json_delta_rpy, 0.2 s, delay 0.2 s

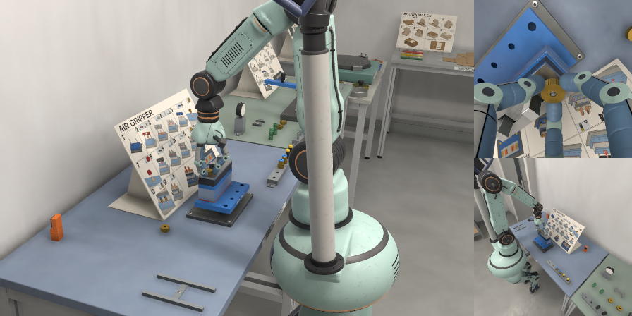R 283 -28 148, -1 0 -100, 96 30 -1, 20, tips 0 -18 146, 16 7 146, -16 11 147. Base. Camera -218 1173 768, 30 -86 -41, -94 -34 3

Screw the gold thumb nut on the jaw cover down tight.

{"arm": {"rotation": {"roll": 0.0, "pitch": 0.0, "yaw": 7.9}, "grip": 0.17}}
